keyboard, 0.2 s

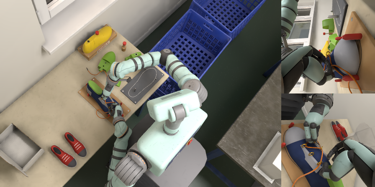R 1 1528 574, -14 98 16, -44 9 -89, 8, tips 14 25 90, 15 54 92, 6 37 62. L 22 1578 512, -64 64 43, -31 29 -90, 0, tips 15 -33 92, 16 -43 92, 6 -38 53. Base. Camera 2436, 12 93 36, 99 -12 0

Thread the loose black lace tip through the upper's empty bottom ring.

R> d3 f7 s26 q2 x1
